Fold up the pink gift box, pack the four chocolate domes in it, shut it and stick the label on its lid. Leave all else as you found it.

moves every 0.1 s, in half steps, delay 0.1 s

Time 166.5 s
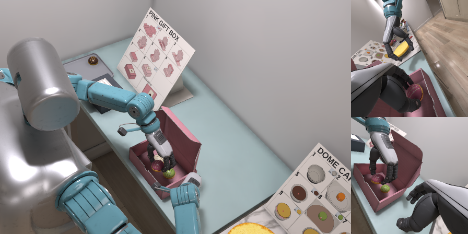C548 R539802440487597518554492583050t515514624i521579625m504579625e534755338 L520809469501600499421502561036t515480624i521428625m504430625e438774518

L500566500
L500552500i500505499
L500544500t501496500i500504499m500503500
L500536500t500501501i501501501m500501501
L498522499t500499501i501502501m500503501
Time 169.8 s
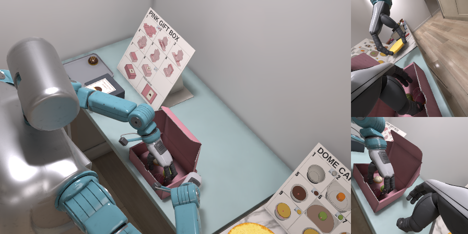C548 R539802440487597518554492583050t515514624i521579625m504579625e534754337 L521817469501600499421502561053t515487624i522420625m504420625e437777515

L448448541500482500500
L419474566500472500500
L403488577499468502500
L400494584499464502500
L401496593499460502500
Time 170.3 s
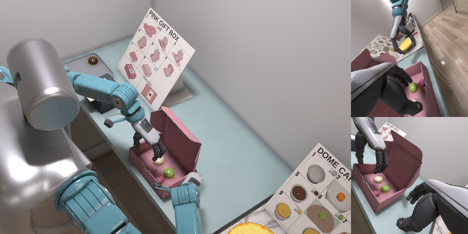C548 R539802440487597518554492583050t515514624i521579625m504579625e534754337 L506805481502600499412502547053t515487624i522420625m504420625e423774527

L412500604500456500500
L431502616502452501500
L445502624500448503500
L452500625499448502500
L452502625500448500500
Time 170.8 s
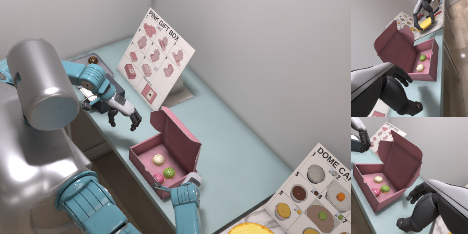C548 R539802440487597518554492583050t515514624i521579625m504579625e534754337 L485804509502600500400502507053t515487624i522420625m504420625e394772536

L452502625502448501500
L453502623502448501500
L453502623502448501500
L453502623500448500500e463474502
L453500623500448500500e472476504
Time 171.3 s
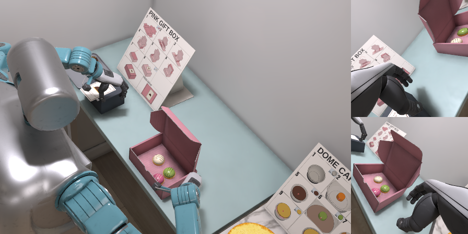C548 R539802440487597518554492583050t515514624i521579625m504579625e534754337 L473805542502600500408502461053t515487624i522420625m504420625e377765537

L453500623502448501500e483482502
L453502623502448501500
L452500625502448501500
L453502623500448500500
L453502623502448501500
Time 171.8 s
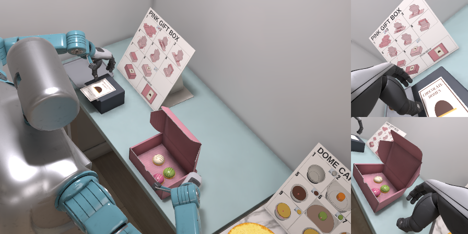C548 R539802440487597518554492583050t515514624i521579625m504579625e534754337 L460805575501600501437501423053t515487624i522420625m504420625e373761538

L453502623502448501500
L456504620503450500500
L459510615503452500500
L467530588502462501500
L482556549502478501500
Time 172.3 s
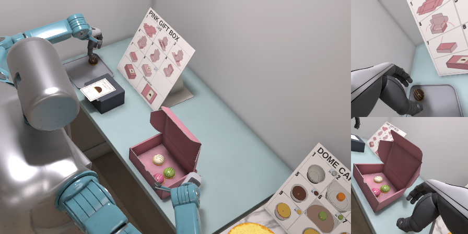C548 R539802440487597518554492583050t515514624i521579625m504579625e534754338 L448806606501600501478501402053t515487624i522420625m504420625e383762539

L494558518502492501500
L500532503
L503508500
hold
hold
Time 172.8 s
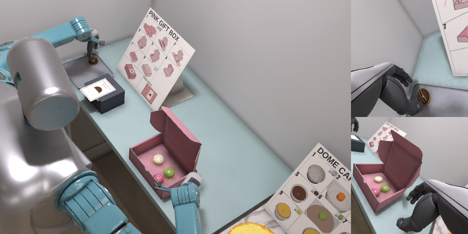C548 R539802440487597518554492583050t515514624i521579625m504579625e534754338 L446815613500600501488501401053t515487624i522420625m504420625e388765539

L502528501
L502554501e511512496
L503560500
L503544500
L500526500
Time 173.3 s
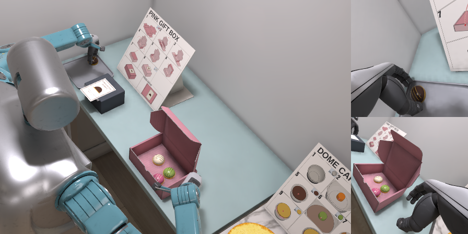C548 R539802440487597518554492583050t515514624i521579625m504579625e534755338 L446823613500600501488501401053t515487624i522420625m504420625e390767538

hold
hold
hold
Lt500495500i500505500m500505500
hold
Li500505500m500505500
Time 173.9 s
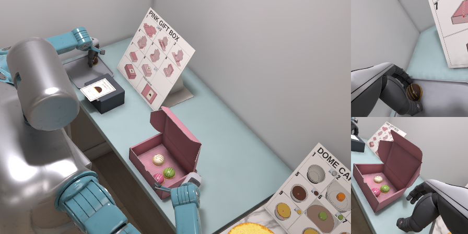C548 R539802440487597518554492583050t515514624i521579625m504579625e534754338 L446826613500600501488501401049t515486624i521423625m504422625e391768538

Lt500495500i500505500m500505500
Li500504500m500505500
Lt500495500i500504500m500505500
Lt501500500i500499500m500505500
Lt500498500i500501500m500501500
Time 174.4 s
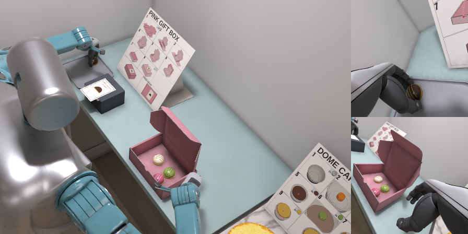C548 R539802440487597518554492583050t515514624i521579625m504579625e534754338 L446826613500600501488501401040t515484625i521428625m504429626e391768538

Lt501494499i500503499m500501499
Lt500491499i500505499m500501499
Lm500502499
Lm500503499
L500500500
L500498500
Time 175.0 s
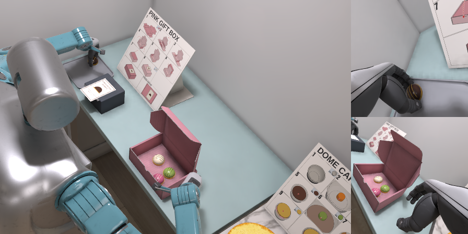C548 R539802440487597518554492583050t515514624i521579625m504579625e534754338 L446826613500600501488501401039t515483624i522428625m504430625e391768538

L500494500
L500486500
L500480500
L500476500i499505500m500503500
L500470500
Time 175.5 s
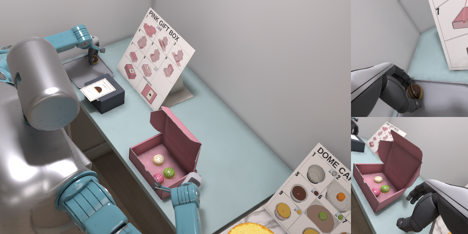C548 R539802440487597518554492583050t515514624i521579625m504579625e534754338 L446823613500600501488501401036t515481624i521429625m504430625e390767538

L500462500
L500466500t501492499m500503499
L500482500
Lt500495499i500503499m500503499
Lt500501501i501501501m500501501
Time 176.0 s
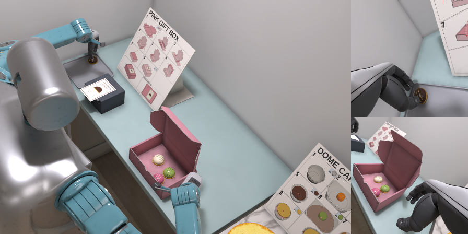C548 R539802440487597518554492583050t515514624i521579625m504579625e534754337 L446816613500600501488501401024t516473623i521434625m504434624e388765539

Lt499498501i501503501m500503501
Li500503501m500504501
Lt500495500i500506500m500505500
Lt500495500i500507500m500505500
L500500500t500495500i500507500m500506500
Lt500496500i500507499m500505500
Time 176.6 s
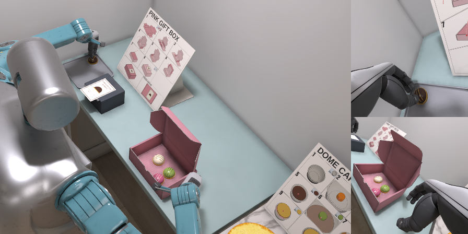C548 R539802440487597518554492583050t515514624i521579625m504579625e534754337 L446816613500600501488501401014t515470624i521441626m504440625e388765539

Lt500495500i500507499m500506500
Lt500495500m500506500
R498502499 L502500501t500495500
Lt500495500
Lt500495500
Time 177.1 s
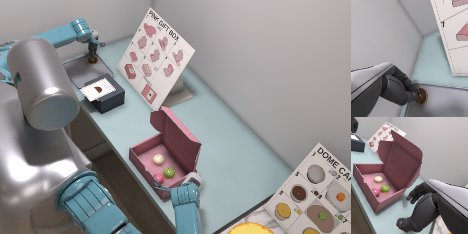C548 R539802440487597518554492583050t515514624i521579625m504579625e534754337 L446816613500600501488501401000t515462624i521449625m504449626e389765539

Lt500498499m500501499
Lt500494498i499505499m500502499
Lt501493498m500502499
Lt501496499i500503499m500499500
Lt500508500i500491501m500488501
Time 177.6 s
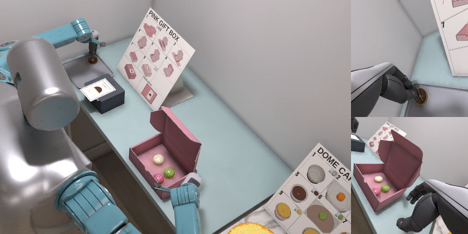C548 R539802440487597518554492583050t515514624i521579625m504579625e534754337 L446816614500600501488501401000t515459624i521450626m504451625e389765539

Lt500521501i501476501m500477501
Lt500526501i500472501m500474501
Lt500520500m500484500
Lt500510499i500489498m500490499
hold
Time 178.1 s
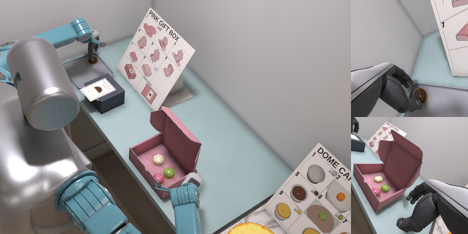C548 R539802440487597518554492583050t515514624i521579625m504579625e534754337 L446816614500600501488501401047t515485625i521423627m504423626e389765539

hold
hold
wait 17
L497516500
L496532502
L498540503
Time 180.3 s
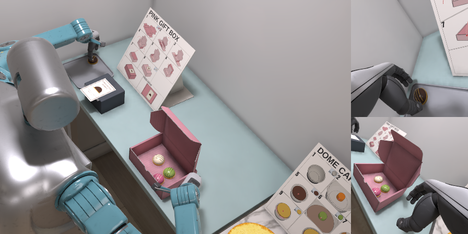C548 R539802440487597518554492583050t515514624i521579625m504579625e534754337 L446817614500600501488502401052t515487624i521420625m504420625e389765539

L502536501
L500530500
L498522499
L500514500
hold
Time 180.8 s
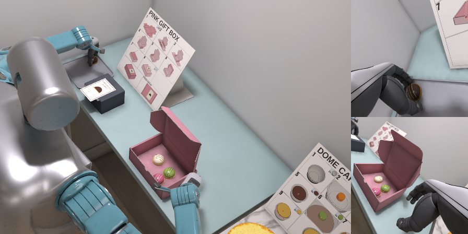C548 R539802440487597518554492583050t515514624i521579625m504579625e534754337 L446826614500600501488501401052t515487624i521420625m504420625e391768538

hold
Li500499500
Lt501500500
Li499499500
hold
hold
hold
Li501500500
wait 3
Lt500499500i500501500
Lt500495500i500505500m500505500
hold
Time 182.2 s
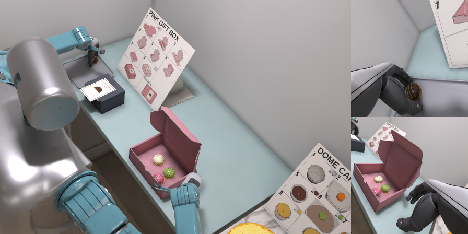C548 R539802440487597518554492583050t515514624i521579625m504579625e534754337 L446826614500600501488501401052t515487624i521420625m504420625e391768538

Li500505500m500505500
Lt500495500i500505500m500505500
Li500505500m500505500
Lt500495500i500505500m500505500
Lt500500499i499500500m500505500
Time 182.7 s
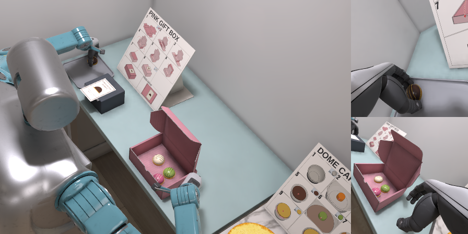C548 R539802440487597518554492583050t515514624i521579625m504579625e534754337 L446826614500600501488501401040t515484625i521428626m504429625e391768538

Lt500497500i500502500m500500499
Lt500492499i500504499m500500499
hold
Li500504499m500502500
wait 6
L498500499
hold
L499496502
L499494502
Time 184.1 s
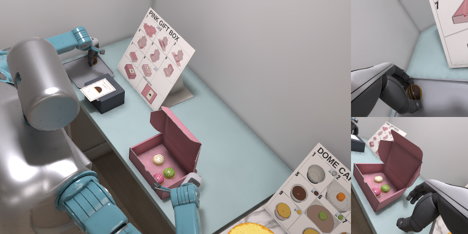C548 R539802440487597518554492583050t515514624i521579625m504579625e534754337 L446826614500600501488501401039t515483624i522429625m504429625e391768538

L500492500
L500492500
L500488500t500493499i499505499m500502499
L502486501m500502500
L502482501
